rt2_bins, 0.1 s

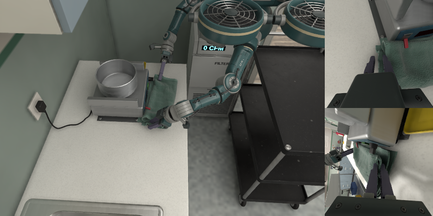R 399 207 942, 18 85 -50, 14 -53 -84, 6. L 419 492 936, 58 -21 -79, -18 -98 12, 20. Camera 338 1072 1796, 4 -62 -79, -100 -5 0

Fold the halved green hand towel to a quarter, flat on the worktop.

0 128 128 128 128 128 128 233 127 130 131 131 122 127 190
